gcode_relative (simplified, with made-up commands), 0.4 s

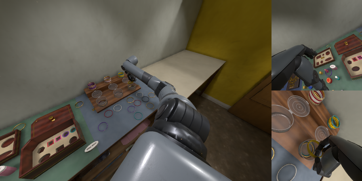R 521 -620 100, -44 -13 -89, 89 -23 -40, 0, tips 17 38 107, 24 52 109, 6 45 64, -13 42 57. L 536 273 383, 0 0 -100, -100 0 0, 96, tips 17 13 122, 29 -106 123, 6 -107 125, -18 -107 121. Base. Head -54 43. Camera 98 -67 630, 43 -59 -68, -81 -59 0

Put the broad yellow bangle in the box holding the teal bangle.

T1 G91 G1 X1.1 Y-1.9 Z-33.0 A-3.7 B-0.8 C1.7 S0.5
